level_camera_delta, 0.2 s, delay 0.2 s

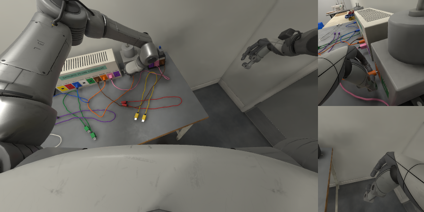R 389 342 411, -33 94 9, 26 0 96, 13, tips 16 30 122, 18 71 123, 7 47 80, -11 44 71. L -184 537 542, -15 91 38, 93 0 36, 0, tips 18 -40 121, 19 -63 123, 7 -48 69, -11 -47 61. Base. Head 0 62. Camera 1390, 0 88 47, 100 0 0

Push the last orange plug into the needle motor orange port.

R500500500500500500499t500500500i499500500m500500500r500500499 L495499512t503471484i507529480m500500499r500500499 B500500500
